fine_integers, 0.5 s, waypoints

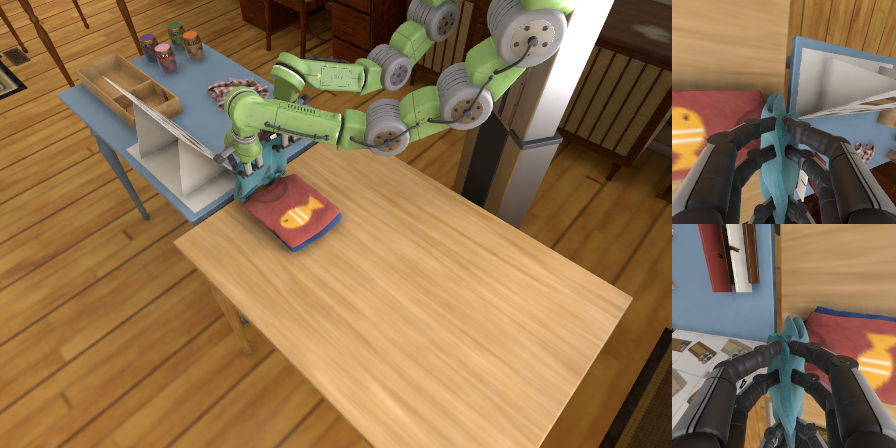R 543 -101 180, 23 -24 -94, -53 78 -33, 3, tips 19 -8 145, 18 11 145, -18 12 144, -18 -8 145. L 647 -28 179, 19 -34 -92, 54 -75 39, 2, tips 18 4 145, 18 -13 145, -18 -14 145, -18 7 146. Base. Camera 561 864 972, -11 -62 -78, -98 22 -4
54278,-10083,17952,-8771,28238,-4506,278,1875,-753,14536,1842,1126,14474,-1842,1164,14431,-1842,-816,14473,64668,-2769,17922,26143,8331,1157,169,1800,428,14518,1842,-1342,14484,-1842,-1376,14486,-1842,694,14602,0,0,0

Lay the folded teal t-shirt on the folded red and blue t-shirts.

48031,-314,9744,-8298,28748,-3774,62,1862,1687,13071,1842,-2307,12316,-1842,-2066,12409,-1842,2425,12253,58772,6667,9781,26761,7931,821,0,1813,-1936,12947,1842,2183,12383,-1842,2148,12386,-1842,-2862,12111,0,-1,-1
